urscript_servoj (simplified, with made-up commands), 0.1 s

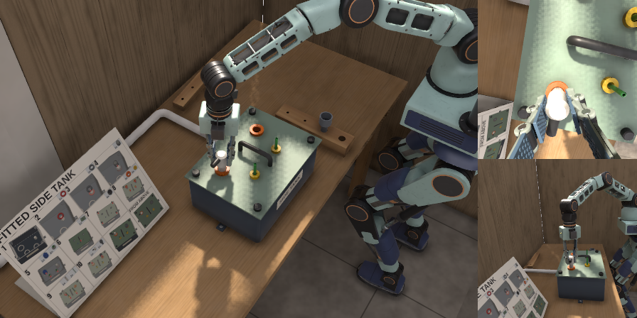R joints -42 62 19 54 -18 66 121, 451 515 201, 0 1 -100, -88 -48 -1, 30. Torso joints 339. Base. Camera -113 1239 1324, 36 -52 -78, -82 -57 -1
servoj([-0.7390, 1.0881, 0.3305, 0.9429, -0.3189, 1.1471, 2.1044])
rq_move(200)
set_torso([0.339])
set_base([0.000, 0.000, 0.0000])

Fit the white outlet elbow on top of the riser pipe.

servoj([-0.7392, 1.0906, 0.3299, 0.9433, -0.3191, 1.1442, 2.1045])
rq_move(157)
